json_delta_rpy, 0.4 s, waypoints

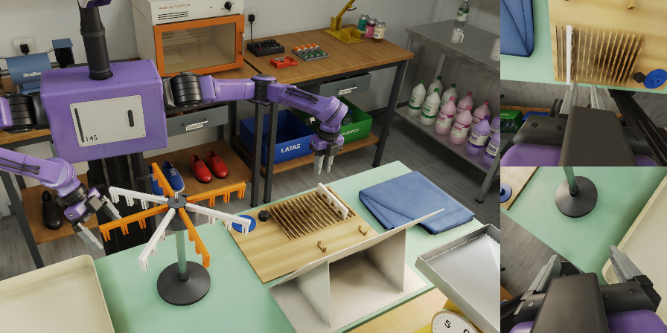R 390 -61 130, 35 44 -83, 78 -62 -1, 94. L 344 620 166, 0 -1 -100, 5 -100 1, 24. Base. Camera 1311 -13 1006, -74 29 -60, 34 94 3

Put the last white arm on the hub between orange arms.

{"right": {"position": {"x": 0.3, "y": -0.2, "z": -0.2}}, "left": {"position": {"x": -26.1, "y": 41.4, "z": -82.9}, "rotation": {"roll": 0.6, "pitch": -0.2, "yaw": 4.8}}, "base": {"forward": 0.0, "left": -0.1, "turn_left": 0.0}}
